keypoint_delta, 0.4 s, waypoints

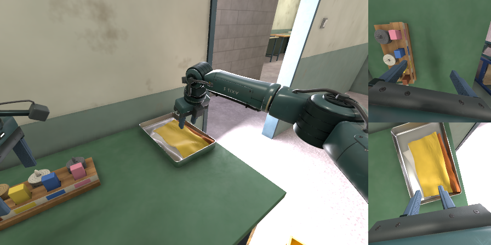R 12 328 534, -15 94 31, 83 -5 55, 43. L -330 273 221, 0 100 -1, 33 -1 -94, 109. Base. Head -6 31. Camera 472, 0 52 85, 100 0 0

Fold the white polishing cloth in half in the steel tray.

R537500498503499505507500498 L500500500 B501502530 E500501
